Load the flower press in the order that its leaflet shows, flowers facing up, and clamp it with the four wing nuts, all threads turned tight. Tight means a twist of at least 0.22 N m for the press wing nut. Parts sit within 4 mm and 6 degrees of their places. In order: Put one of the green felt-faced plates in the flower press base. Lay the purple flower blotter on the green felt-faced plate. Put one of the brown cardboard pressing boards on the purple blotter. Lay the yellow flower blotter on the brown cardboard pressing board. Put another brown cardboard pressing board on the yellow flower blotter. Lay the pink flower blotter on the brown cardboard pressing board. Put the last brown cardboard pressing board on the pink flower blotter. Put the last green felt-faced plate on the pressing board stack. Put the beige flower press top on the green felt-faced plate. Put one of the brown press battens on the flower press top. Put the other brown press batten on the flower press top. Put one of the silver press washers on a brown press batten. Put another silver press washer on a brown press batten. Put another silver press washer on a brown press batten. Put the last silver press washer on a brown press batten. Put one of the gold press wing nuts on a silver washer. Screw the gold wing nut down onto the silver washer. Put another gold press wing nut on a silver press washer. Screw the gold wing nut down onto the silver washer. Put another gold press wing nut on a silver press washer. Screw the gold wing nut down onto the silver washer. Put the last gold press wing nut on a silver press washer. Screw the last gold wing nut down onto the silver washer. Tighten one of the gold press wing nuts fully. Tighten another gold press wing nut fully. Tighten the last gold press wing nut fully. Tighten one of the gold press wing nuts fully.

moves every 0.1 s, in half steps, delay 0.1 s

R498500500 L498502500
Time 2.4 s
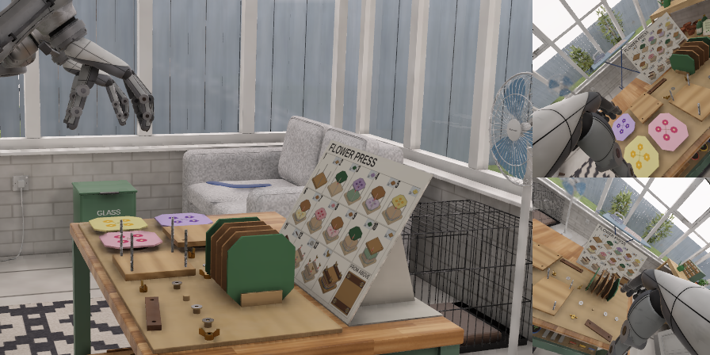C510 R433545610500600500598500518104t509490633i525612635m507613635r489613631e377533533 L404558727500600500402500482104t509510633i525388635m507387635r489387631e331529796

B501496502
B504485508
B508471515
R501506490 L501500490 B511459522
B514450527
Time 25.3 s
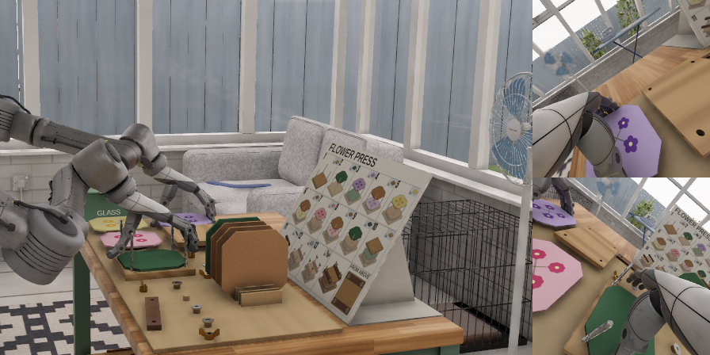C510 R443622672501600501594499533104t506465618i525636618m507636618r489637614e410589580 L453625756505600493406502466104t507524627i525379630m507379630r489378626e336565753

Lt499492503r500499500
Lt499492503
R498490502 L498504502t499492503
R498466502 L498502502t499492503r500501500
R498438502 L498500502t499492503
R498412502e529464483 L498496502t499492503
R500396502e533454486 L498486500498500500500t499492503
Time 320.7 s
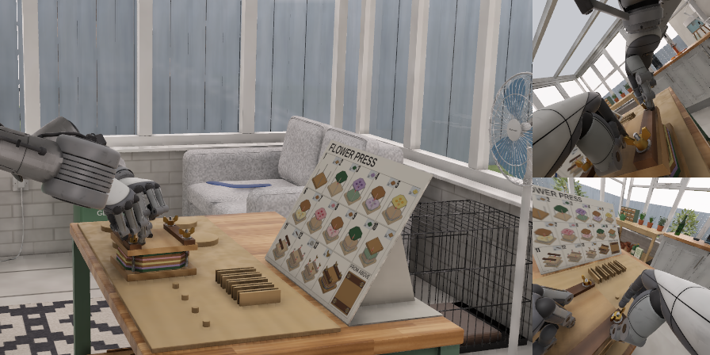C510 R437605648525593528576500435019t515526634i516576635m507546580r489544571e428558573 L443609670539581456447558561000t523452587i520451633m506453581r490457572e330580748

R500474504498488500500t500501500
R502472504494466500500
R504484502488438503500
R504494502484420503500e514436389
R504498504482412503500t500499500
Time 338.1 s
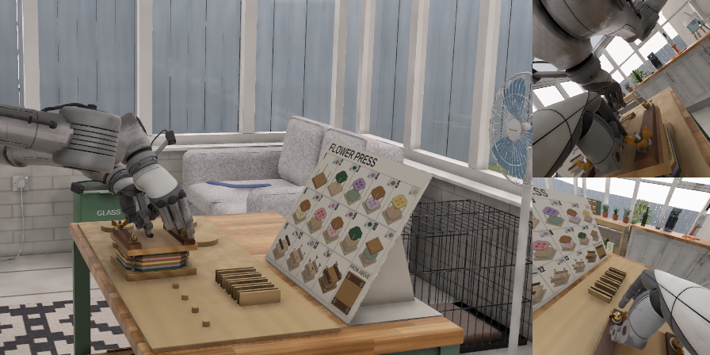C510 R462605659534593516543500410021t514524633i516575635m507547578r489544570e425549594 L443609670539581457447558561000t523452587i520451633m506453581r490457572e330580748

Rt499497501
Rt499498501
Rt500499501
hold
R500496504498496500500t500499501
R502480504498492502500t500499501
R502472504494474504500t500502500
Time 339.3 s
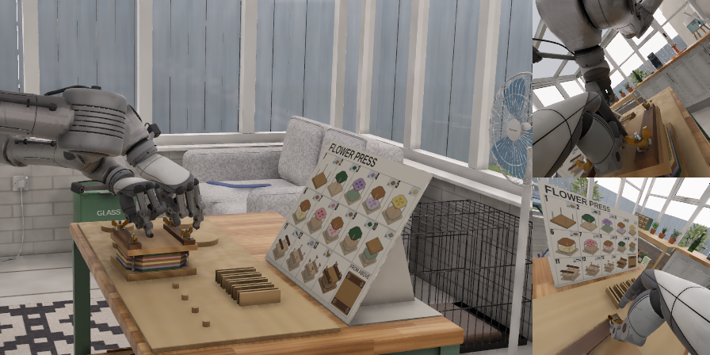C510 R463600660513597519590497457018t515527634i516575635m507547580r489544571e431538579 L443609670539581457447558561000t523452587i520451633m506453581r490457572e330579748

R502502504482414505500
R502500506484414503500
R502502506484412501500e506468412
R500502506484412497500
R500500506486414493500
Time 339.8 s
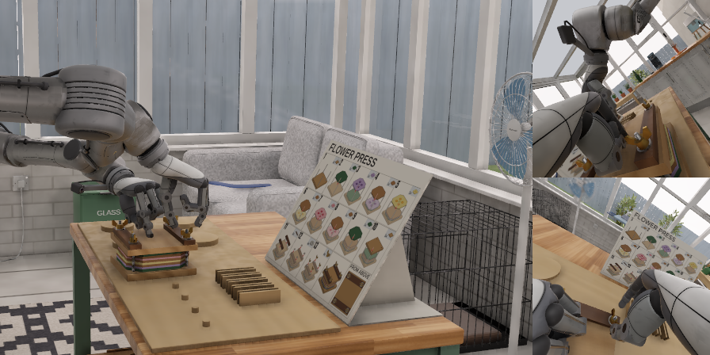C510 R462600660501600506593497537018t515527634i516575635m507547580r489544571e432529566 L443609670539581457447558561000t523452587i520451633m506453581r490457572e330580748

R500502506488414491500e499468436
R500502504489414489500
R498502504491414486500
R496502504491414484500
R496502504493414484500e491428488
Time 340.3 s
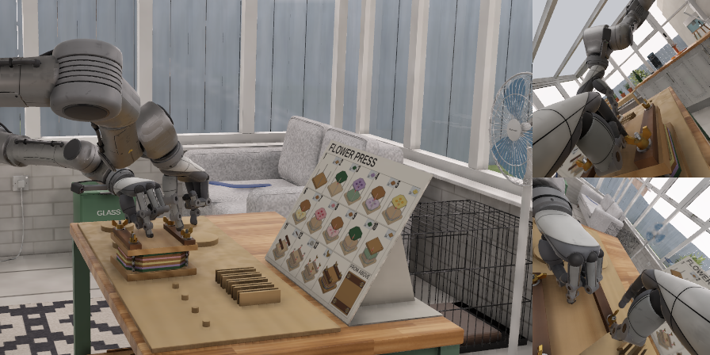C510 R462600660512599498538497593018t515527634i516575635m507547580r489544571e432519561 L443609670539581457447558561000t523452587i520451633m506453581r490457572e330580748

R498502504495424486500
R498502502498444490500
R496502502498460494500e485438521
R498500502498464492500
R496502502498466492500
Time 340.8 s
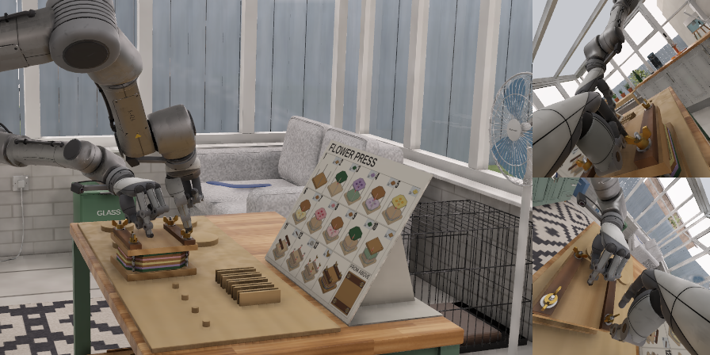C510 R463600661522597505486498599018t515527634i516575635m507547580r489544571e429502571 L443609670539581456447559561000t523452587i520451634m506453581r490457572e330580748

R492504500496478496500
R496504498498492498500
hold
hold
hold
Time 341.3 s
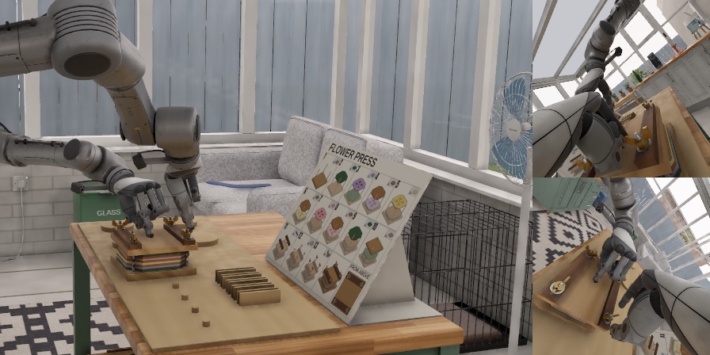C510 R463600660524597506476500597018t515527634i516575635m507547580r489544571e430506568 L443609670539581457447559561000t523452587i520451634m506453581r490457572e330580749

hold
hold
R494504502
hold
R494504502
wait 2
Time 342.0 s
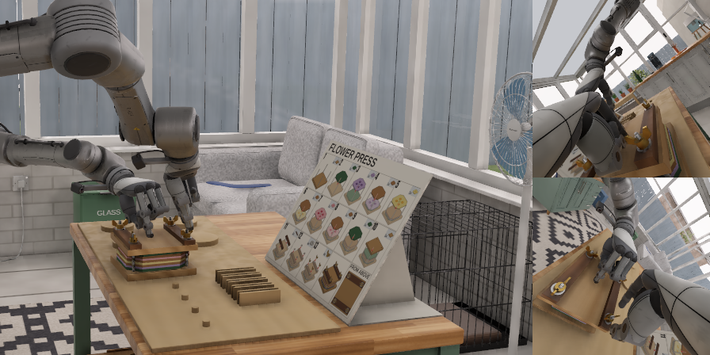C510 R462600660524597506476500597018t515527634i516575635m507547580r489544571e430506568 L443609670539581457447558561000t523452587i520451634m506453581r490457572e330580749

R496512502t500503500i500497500
R496524502t501505500i500496500
R496528504i500496500
R496524502t501504500i500495500
R496516502t500504500i500495500
R496510502i500495500
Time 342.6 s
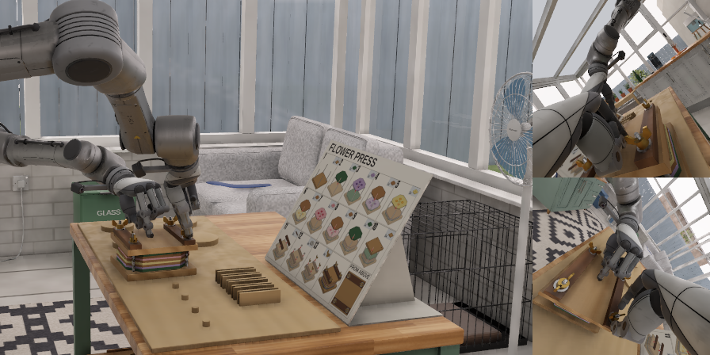C510 R462605660524597506476500597010t516532634i516570635m507547580r489544571e430509569 L443609670539581457447558561000t523452587i520451634m506453581r490457572e330580749

Rt501504500i501495500
R494506502t501504500i501495500
Rt500499500i501494500
R494506502498502502500t500499500i501494500
R496506504497516510500i501493500e499494482
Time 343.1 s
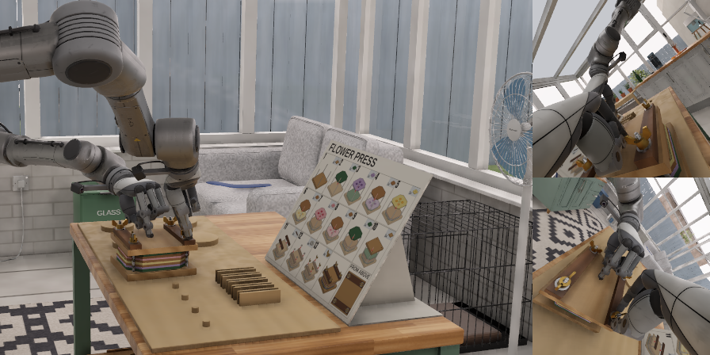C510 R462605660524597506476500597005t516534635i517564636m507547580r489544571e430509569 L443609670539581457447558561000t523452587i520451634m506453581r490457572e330580748

R498506504497532516500t501507498i501492497
R498508504497540520500t502520494i503480492m500500498r500500497
R496508502497542520500t504532487i506470484m500500496
R496508500499542520500t504536484i507467482r500500497
R496508502501540520500t504535484i507466482m500500497r500500497
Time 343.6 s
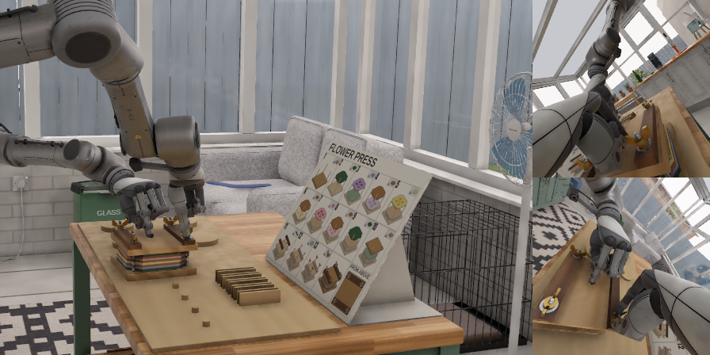C510 R463605661508600500507500600002t516536634i517560636m507547577r489544569e426498582 L443609670539581457447558561000t523452587i520451633m506453581r490457572e330580749

R494506500501526512500t504535484i507467482m500500497r500500497
Rt504535484m500500497r500500497
Rt504535484m500500497r500501497
Rt504535484m500500497r500501497
R490508502498504500500t504535484m500500497r500501497
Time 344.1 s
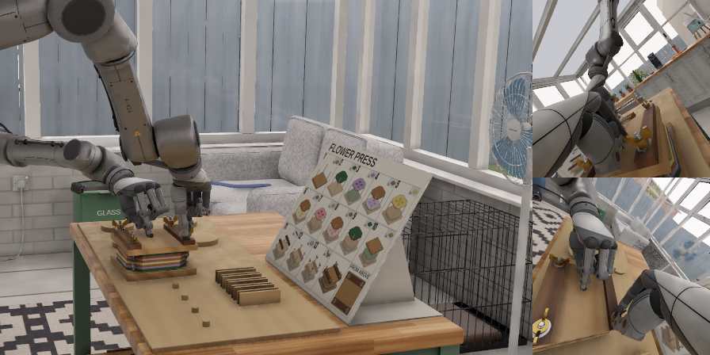C510 R463605660501600500522500598001t516536634i517560636m507547572r489544564e423493588 L443609670539581456447558561000t523452587i520451633m506453581r490457572e330580749

R492508502498520502500t504535484m500500497r500501497e472470547
R496504502500536502500t504535484m500501497e455462570
R496504502500530500500t504535484r500501499
R496504502498514500500t504535484r500501499
Rt504535484
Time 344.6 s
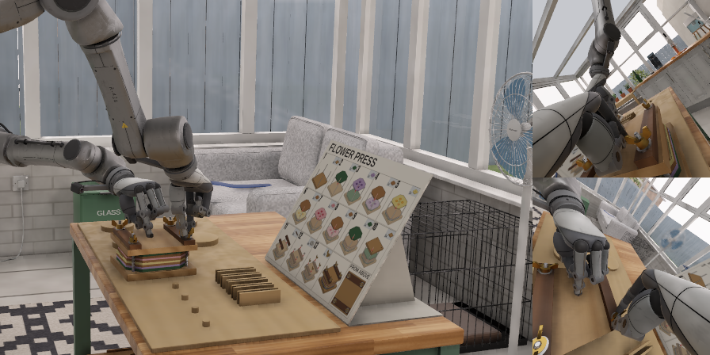C510 R463605660500600501540499592002t516536634i517560636m507548568r489546561e412486606 L443609670539581456447559561000t523452587i520450634m506453581r490457572e330580748

Rt504535484
Rt503530488i506471486
R496504502t501513496i502487495
Rt500499500i500501500
hold
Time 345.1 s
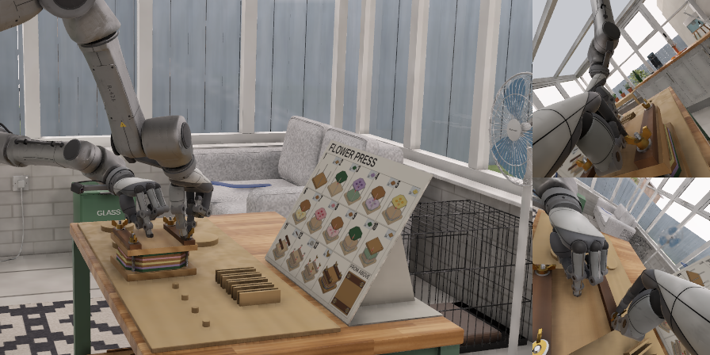C510 R463605660500600500541500591003t516536634i517561636m507548568r489547560e412486606 L443609670539581457447558561000t523452587i520451634m506453581r490457572e330580748

hold
Rt500499500i500500499
Rt500498500i500501500
Rt499495499i499507499m500500502r500499502
Rt499492499i499511499m500498504r500499506
Rt499492500i499515499m500499507r500499506
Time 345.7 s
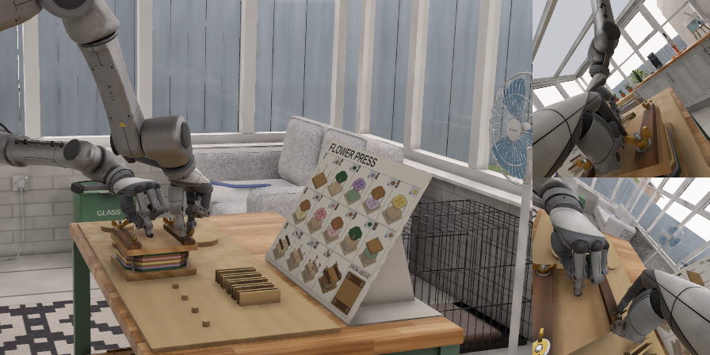C510 R463605660500600500541500591012t515529634i517569635m507548570r489546562e412486606 L443609670539581457447558561000t523452587i520451634m506453581r490457572e330580748

Rt499496500i499509500m500499504r500499506
Rt500500501i500502501m499500507r500499505
Ri500498501r500498504
Rr500499503
Ri500498500m500501502
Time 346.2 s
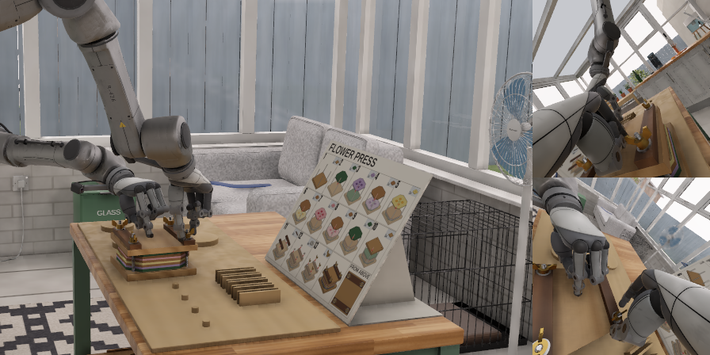C510 R463605660500600500541500591019t515526635i516576636m507547579r489543571e412486606 L443609670539581457447558561000t523452587i520451633m506453581r490457572e330580748

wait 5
R498502502
R498488502500498498500
R498470504500494498500
R494472504498476492500
R490490502495454486500
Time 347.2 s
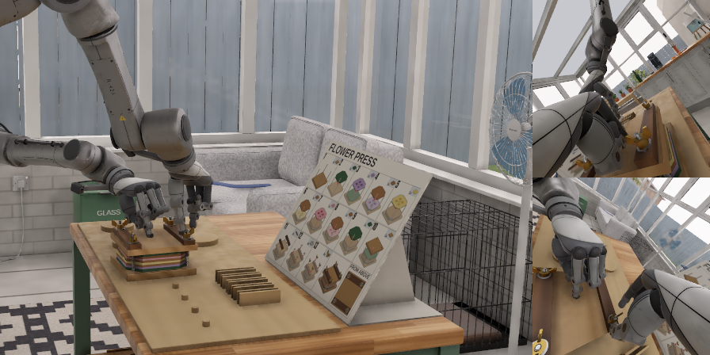C510 R463600661503600499533500594019t515526635i516575636m507547580r489543571e413483602 L443609670539581456447559561000t523452587i520451634m506453581r490457572e330580748

R486504505495438482500e595572321
R492504502499432478500e602620291
R504498496501452482500
R502500494502480494500
hold
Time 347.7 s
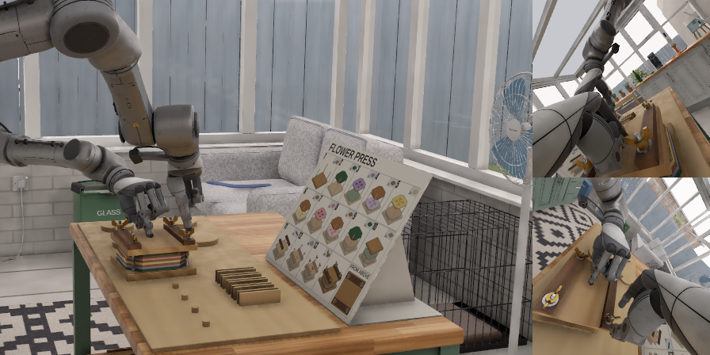C510 R463600660518598501489501599018t515526635i516575636m507547580r489543571e427499574 L443609670539581457447558561000t523452587i520452633m506453581r490457572e330580749

hold
hold
hold
hold
hold
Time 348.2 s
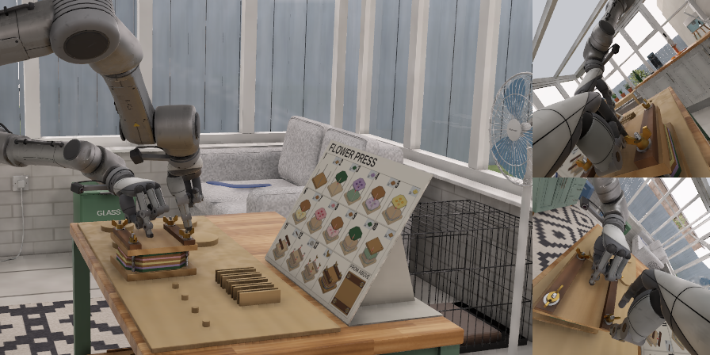C510 R463600660517598502489500599018t515526635i516575636m507547580r489543571e428500574 L443609670539581457447558561000t523452587i520451633m506453581r490457572e330580749

hold
Re511526449
Re519550435
Re522574417
Re520588413
Re514592419
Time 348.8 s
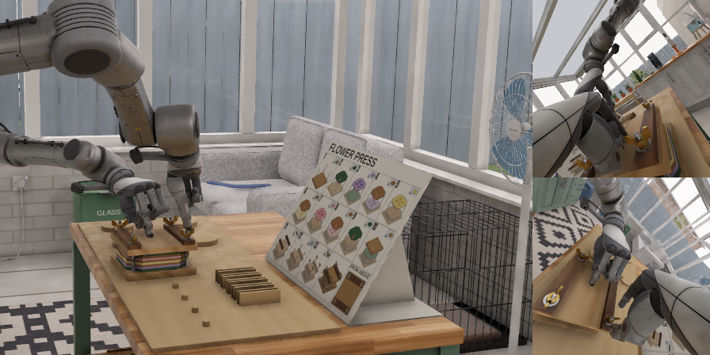C510 R462600660517598501489500599018t515526635i516575636m507547580r489543571e431512565 L443609670539581457447558561000t523452587i520451634m506453581r490457572e330580749

R498504502e508596427
Re505596436
Re497594444
Re494594454
Re488598461
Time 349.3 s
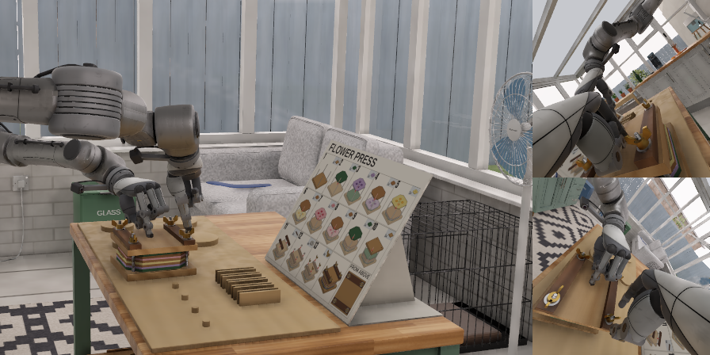C510 R462600660517598502489500599018t515526635i516575636m507547580r489543571e432537557 L443609670539581457447558561000t523452587i520451634m506453581r490457572e330580749

Re482600467
Re479598477
Re473600485
Re470596496
R498504504e474574495
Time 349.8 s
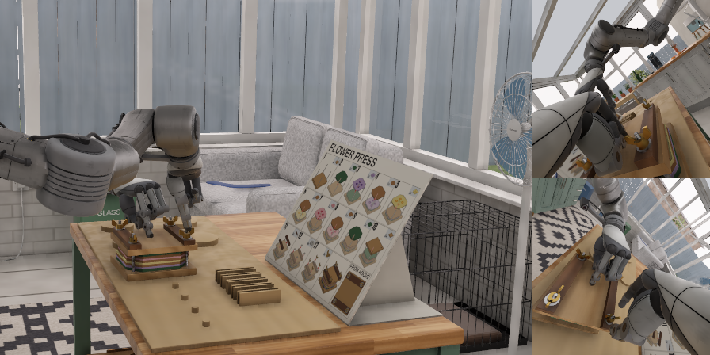C510 R462600660517599502489500599018t515526635i516575636m507547580r489543571e426563559 L443609670539581457447558561000t523452587i520451634m506453581r490457572e330580749

Re485538485
hold
hold
R500512506t500502500i500499500
R500522506t501505500i500495500
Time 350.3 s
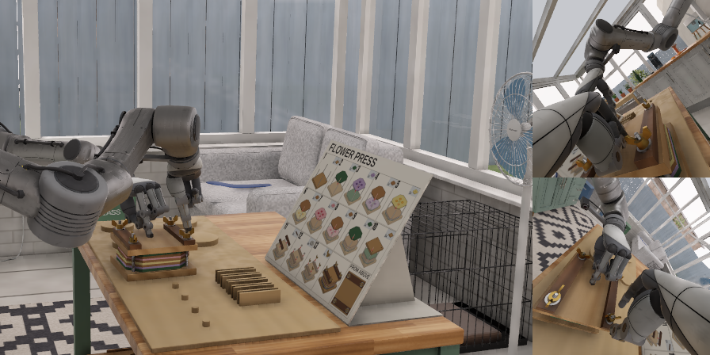C510 R462600660517598502489500599018t515527635i516575636m507547580r489543571e425568561 L443609670539581457447558561000t523452587i520451633m506453581r490457572e330580749

R500526506t501506500
R498524504t501505500i500494500
R498516502t501505500i500494500
R500510502t501505500i500494500
Rt501505500i501494500
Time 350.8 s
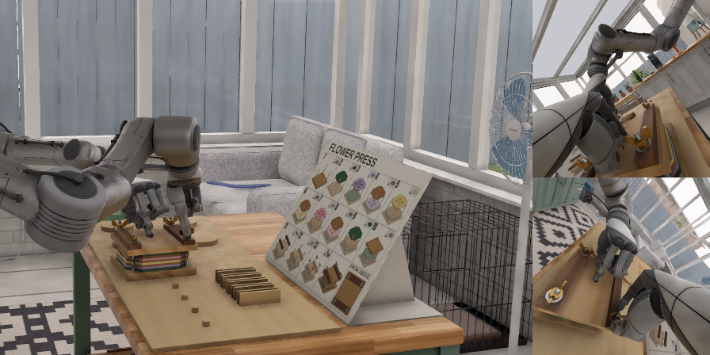C510 R462605661517598502489500599007t516534635i517567636m507547580r489543571e424570561 L443609670539581457447558561000t523452587i520451634m506453581r490457572e330580749

Rt500500499i501494500
Ri501493500
R498506504500504500500t500499499i501493499
R500506502498520508500i501492499
R504506502499538520500t501514497i502486495m500500499r500500499
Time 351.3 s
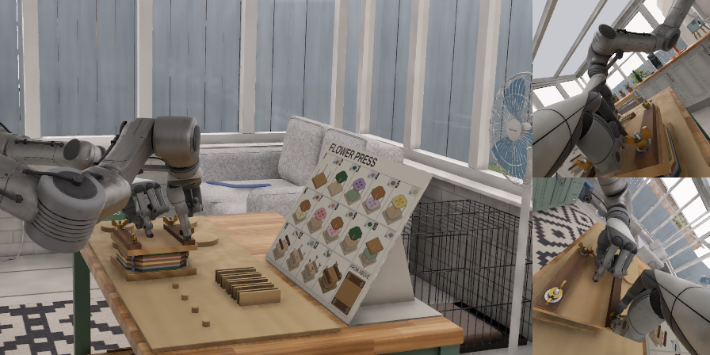C510 R462605661517599502492500600005t516533634i517561636m507547580r489543571e423571561 L443609670539581457447558561000t523452587i520451634m506453581r490457572e330580749

R506506502501546524500t503527491i505475488m500500496r500500497
R504506502501548522500t504536484i507466480
R502504500501548514500t504535484i507467481m500500497r500500497
R500504500500548504500t504536484i507467482m500500497r500500497
R498504502500550500500t504535485m500500497r500500497
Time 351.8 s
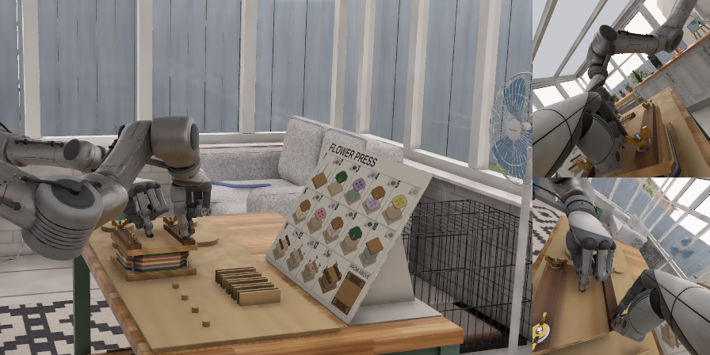C510 R463605661500600500534500594001t516536634i518559636m507548576r489544568e421575563 L443609670539581456447558561000t523452587i520451634m506453581r490457572e330580749

R498504502500546500500t504535484m500500497r500500497
R498504502500528500500t504535484m500500497r500501497
Rt504535484m500500497r500501497
Rt504535484m500500497r500501497
R498504502498502500500t504535484m500500497r500501498
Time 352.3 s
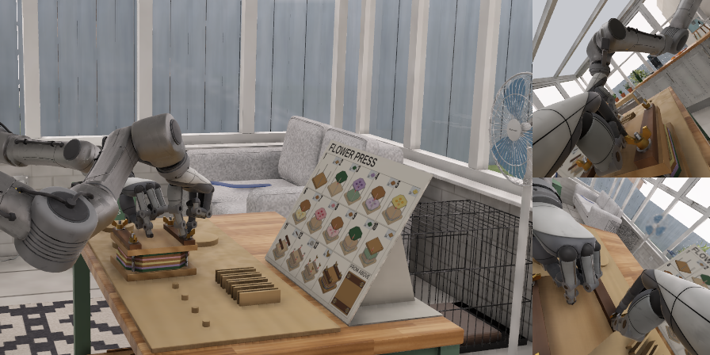C510 R463605661500600500557500582001t516536634i518559636m507548571r489545563e419579564 L443609670539581457447558561000t523452587i520451634m506453581r490457572e330580749

Rt504535484i507466481m500501497
Rt504535484r500502499
R498504502500504500500t504535484
R498504502500524500500t504535484
R498504502500546500500t504535484
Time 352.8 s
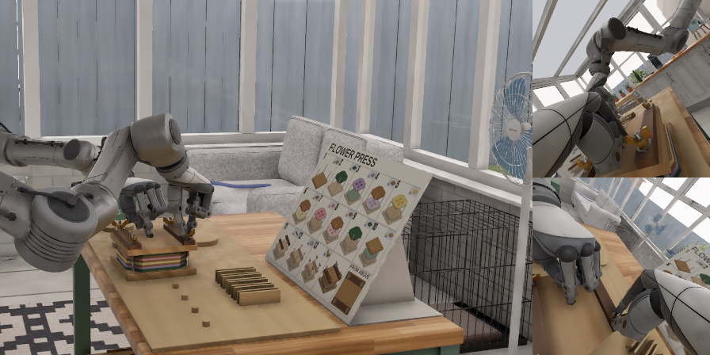C510 R463605660500600500560500580002t516536634i518559636m507549568r489547560e419580565 L443609670539581457447558561000t523452587i520451634m506453581r490457572e330580749

R496504502498558500500t504535484
R496504502498556500500t504535484
R496504504500534500500t504534484
R498504502500514500500t504534484
R500504500498504500500t504533485
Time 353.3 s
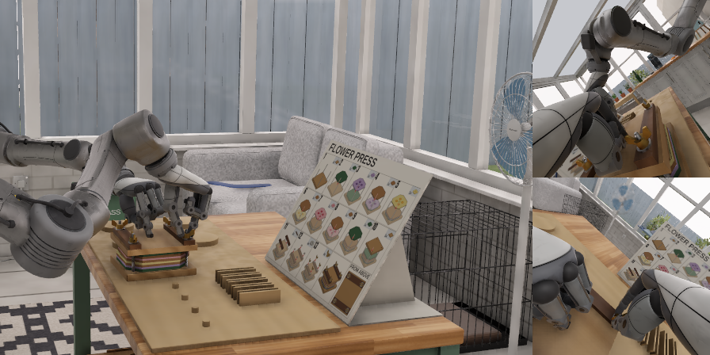C510 R463605661500600501586499551001t516537634i518559636m507549568r489547560e416584572 L443609670539581456447559561000t523452587i520451634m506453581r490457572e330580749

Rt504533485
R500504500498504500500t504533485
R500504500498524500500t504534485
R500504502500546500500t504534485
R500504502500558500500t504534485
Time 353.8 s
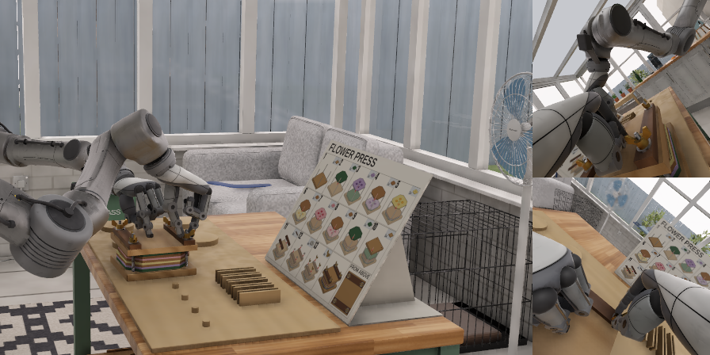C510 R463605661501600500592499540001t516536634i518559636m507549568r489547560e414585576 L443609670539581457447558561000t523452587i520451634m506453581r490457572e330580749

R498504502498556500500t504534484
R498504502498536500500t504534484
Rt504534484
Rt504534484
Rt504534485
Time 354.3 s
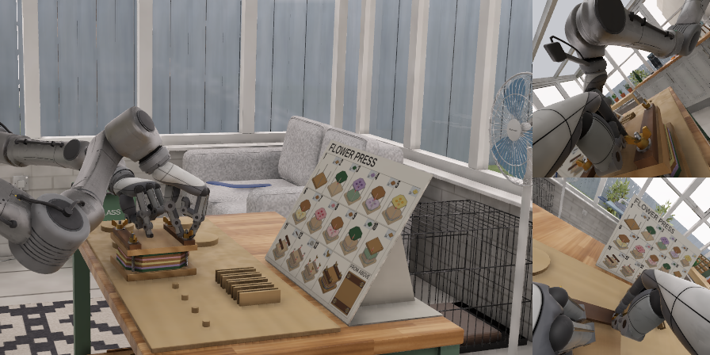C510 R463605660501600500600499509001t516537634i518559636m507549568r489547560e412586583 L443609670539581456447558561000t523452587i520451634m506453581r490457572e330580749

R498504502498504502500t504534485
R498504502500524502500t504534485e500502492
R498504502500546500500t504534484
R496504500504558500500t504534484e497500512
R496504500508556498500t504534484e502496502
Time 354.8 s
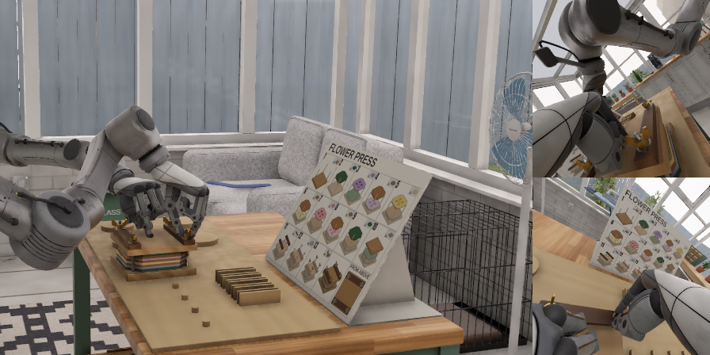C510 R463605660500600501599500487001t516537634i518560636m507549568r489547560e411585589 L443609670539581457447558561000t523452587i520451634m506453581r490457572e330580749

R496504500506536498500t504534485
Rt504534485
Rt504534485
Rt504534485
R496504502502504500500t504533485
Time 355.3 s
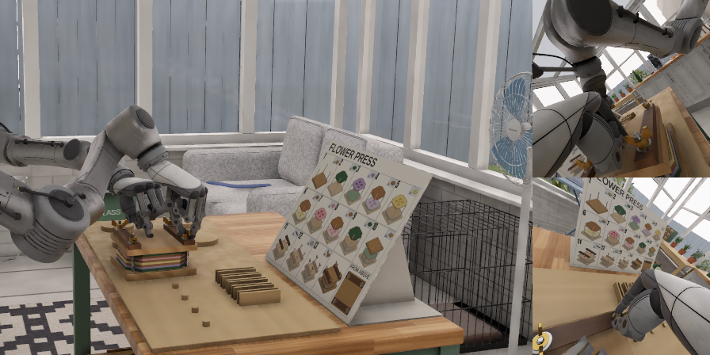C510 R463605660502600505594499466001t516537634i518560636m507549568r489547560e410584592 L443609670539581456447558561000t523452587i520451633m506453581r490457572e330580749

R494504500512524495500t504533485e508506470
R492504498522546491500t504534485e508504468
R492504500523552487500t504533485e510502469
R490504504521548485500t504533485e542460454
R492504502515538489500t504533485e554442449
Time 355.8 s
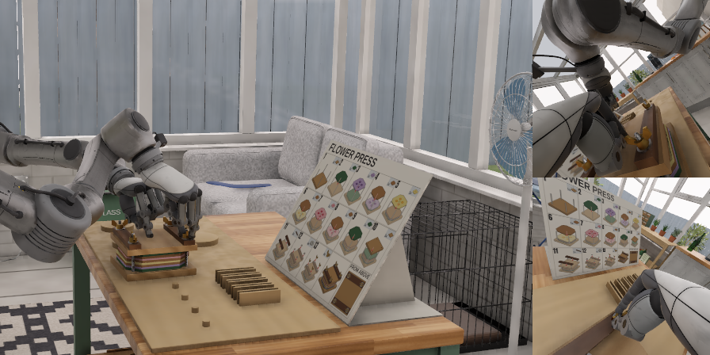C510 R463605660517597518577498436001t516537634i518560636m507549568r489547560e414580589 L443609670539581457447558561000t523452587i520451633m506453581r490457572e330580749

Rt504533485e532468458
R496504504502506502500t504533485
Rt504533485
Rt504533485
R494504504504510496500t504533485e520482465
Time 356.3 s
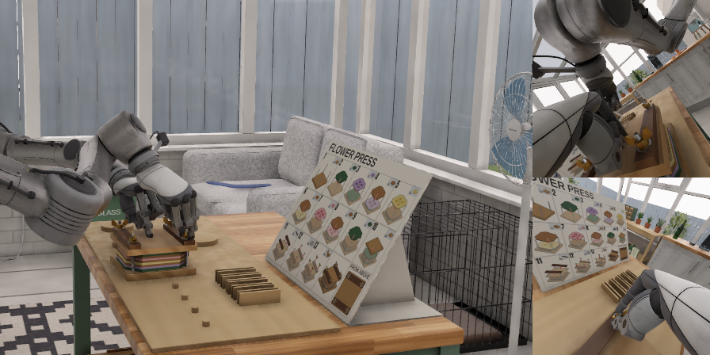C510 R463605660521596520571499429001t516537634i518560636m507549568r489547560e417576588 L443609670539581457447558561000t523452587i520451633m506453581r490457572e330580749

R492504504511528489500t504533485e536448466
R490506506511542489500t504533485e541420480
R492504506506546494500t504533485e536406502
R494504506502536500500t504533485e526426503
R494504506500518502500t504533485
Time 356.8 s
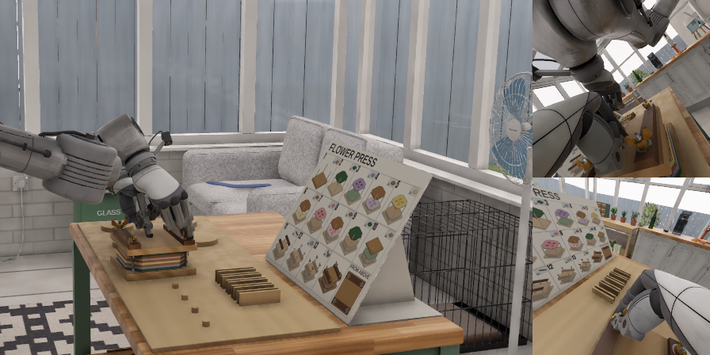C510 R463605660535592517545499411001t516537634i518560636m507549568r489547560e423557593 L443609670539581456447558561000t523452587i520451633m506453581r490457572e330580749

Rt504533485
R496504506500502502500t504533485
Rt504533485
Rt504533485
Rt502521493i503478491
Rt500504499i500496499
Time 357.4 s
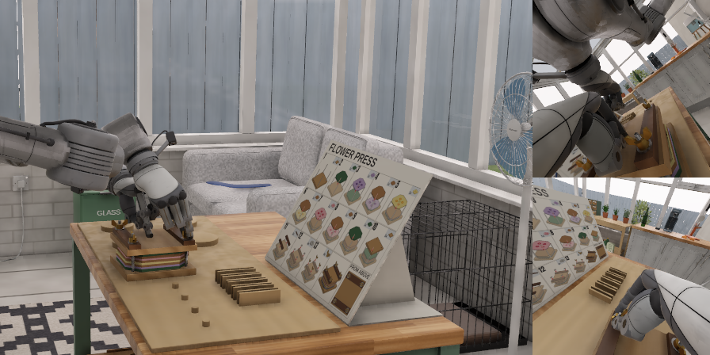C510 R462605660534593516543500410001t516537634i518560636m507549568r489547560e423556594 L443609670539581457447558561000t523452587i520452633m506453581r490457572e330580749

Rt500499500i499500500
Rt500498500i497500499
Rt500498500i499499499
Rt500498500i499499499
Rt499495500i499502499
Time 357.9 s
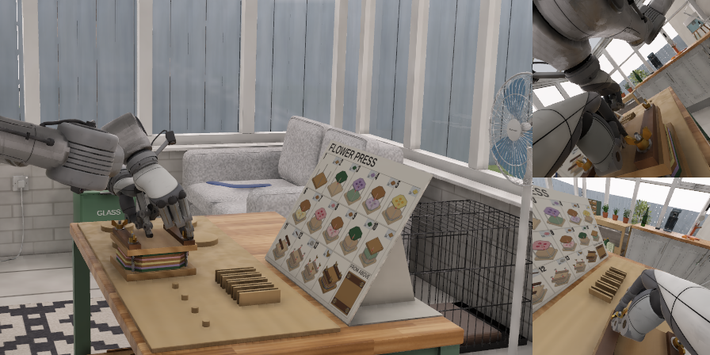C510 R462605660534593516543500409004t516536634i518564637m507549568r489547560e423556594 L443609670539581457447558561000t523452587i520451633m506453581r490457572e330580749

Rt498491500i498508498m500500502r500498504
Rt498488500i498512498m500498508r500499505
Rt498486501i499512499m500499505r500499506
Rt498488501i499505501m500499507r500499506
Ri500500501m500500506
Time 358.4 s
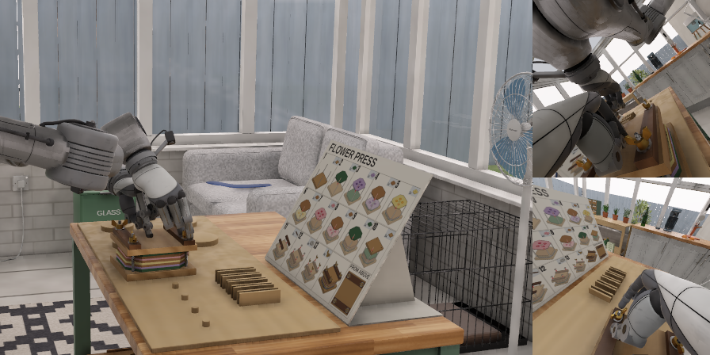C510 R462605660534593516543500409021t514525634i516577635m507547574r489545566e423556594 L443609670539581457447558561000t523452587i520451633m506453581r490457572e330580749

Rm500500502r500498504
Ri500498500m500500502r500499502
Rm500500502
Rt499497501
hold
Rt500498501
hold
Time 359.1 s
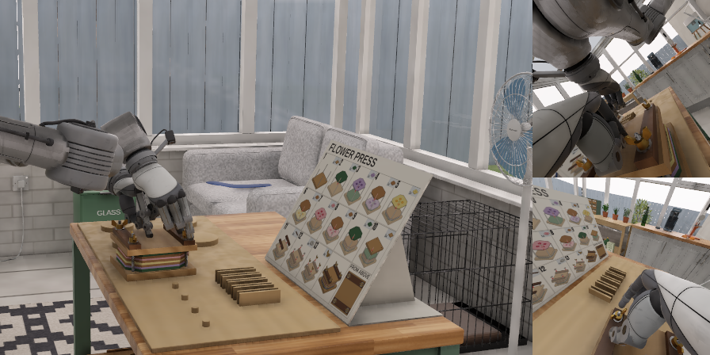C510 R462605660534593516543500410022t514523634i516575636m507547580r489543571e423556594 L443609670539581457447558561000t523452587i520451633m506453581r490457572e330580748

Rt500498500
Rt500499500
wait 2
Rt500499500
Rt500501500
hold
R502500502498498500500
R502482502498492500500
R502472502494478502500t500501500e525470447
R502478502488452507500t500502500e532458426
R504490502485432511500t500503500e534458410
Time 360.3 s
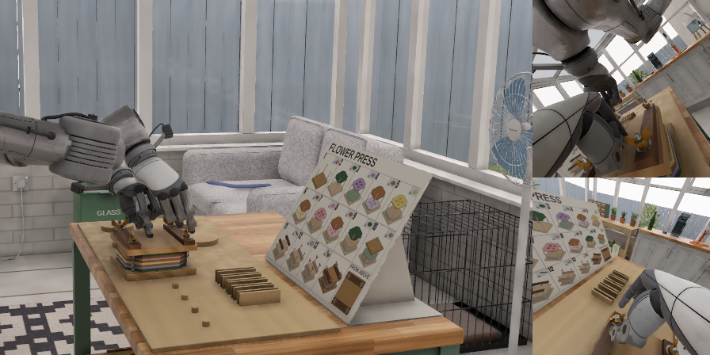C510 R462600660529594518559497419021t514524634i516575636m507547580r489543571e426550590 L443609670539581456447559561000t523452587i520451633m506453581r490457572e330580749

R504496502483420513500e531460400
R506498504483416511500
R504500504482414509500e523458399
R502502506482414507500
R502500506480414505500
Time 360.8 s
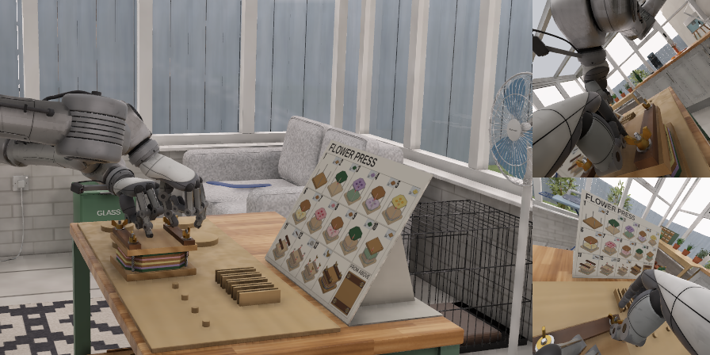C510 R462600660507599514599496484018t515526634i516575636m507547580r489543571e431540574 L443609670539581457447558561000t523452587i520451633m506453581r490457572e330580749

R502500506482414501500e508466412
R500500506482414497500 Le525512479
R498502504484414493500e504468424
R498504504486414491500
R500500506487414487500
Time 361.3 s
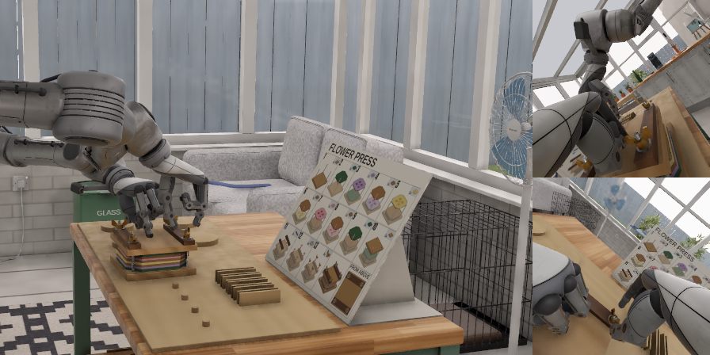C510 R462600660506600499579496561018t515526634i516575636m507547580r489543571e432531563 L443609670539581456447558561000t523452587i520451633m506453581r490457572e330580749

R498502504489414485500e497466438 Le525512479
R498502502491414484500
R498502502493414482500
R498504502495420484500
R498502502497436486500e491430484
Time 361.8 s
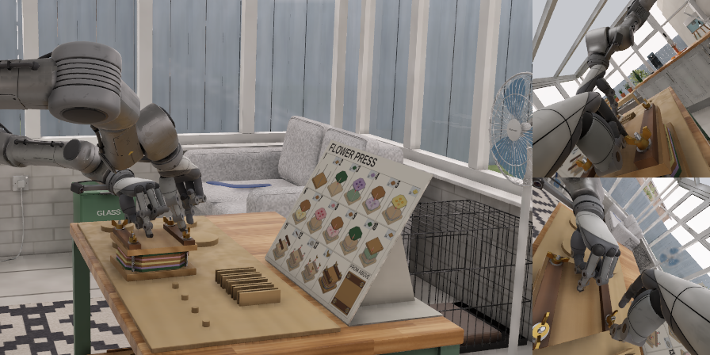C510 R462600660523597501512496599018t515526634i516575636m507547580r489543571e432519559 L443609670539581457447558561000t523452587i520451633m506453581r490457572e330580748

R498502502499448490500
R490508502500450492500
R500504504501456490500e462372588
R506496500501462488500
R498496496498460490500e471438556
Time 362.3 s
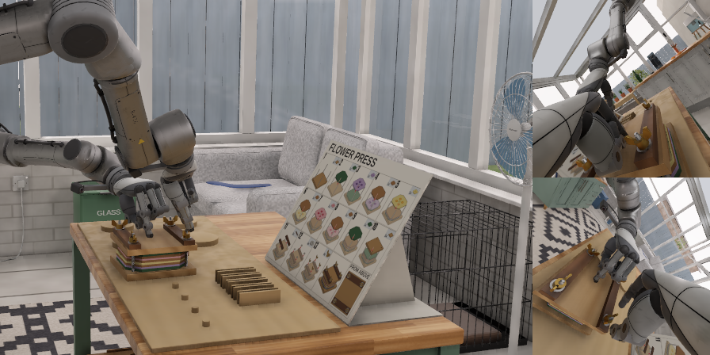C510 R463600661531594514467497594018t515526634i516575636m507547580r489543571e425494578 L443609670539581456447559561000t523452587i520451633m506453581r490457572e330580748

R496504496498460490500
R498508498498470494500e502504498
R498508500498486498500e507510486
R498506502498496500500e507506478
R498502504e507504476
